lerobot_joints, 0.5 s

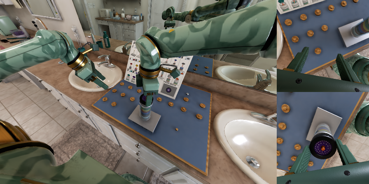R joints 129 -11 -112 81 -79 84 116, 415 111 191, 0 0 -100, -87 -50 0, 58. L joints -13 87 35 130 123 -87 -156, 408 333 207, 35 -32 -88, -66 -75 1, 64. Torso joints 296. Base. Camera 156 34 494, 64 29 -71, 42 -91 0
{"right_j1.pos": 129.2, "right_j2.pos": -10.6, "right_j3.pos": -111.8, "right_j4.pos": 81.3, "right_j5.pos": -78.8, "right_j6.pos": 84.1, "right_j7.pos": 115.8, "right_grip.pos": 52, "left_j1.pos": -13.0, "left_j2.pos": 87.2, "left_j3.pos": 35.3, "left_j4.pos": 130.0, "left_j5.pos": 123.4, "left_j6.pos": -87.5, "left_j7.pos": -156.1, "left_grip.pos": 58, "t1.pos": 296.2, "forward.pos": 0.0, "left.pos": 0.0, "turn_left.pos": 0.0}

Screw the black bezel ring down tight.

{"right_j1.pos": 129.1, "right_j2.pos": -10.5, "right_j3.pos": -111.8, "right_j4.pos": 81.3, "right_j5.pos": -78.8, "right_j6.pos": 84.1, "right_j7.pos": 115.8, "right_grip.pos": 69, "left_j1.pos": -13.0, "left_j2.pos": 87.2, "left_j3.pos": 35.3, "left_j4.pos": 130.0, "left_j5.pos": 123.4, "left_j6.pos": -87.5, "left_j7.pos": -156.1, "left_grip.pos": 58, "t1.pos": 296.2, "forward.pos": 0.0, "left.pos": 0.0, "turn_left.pos": 0.0}
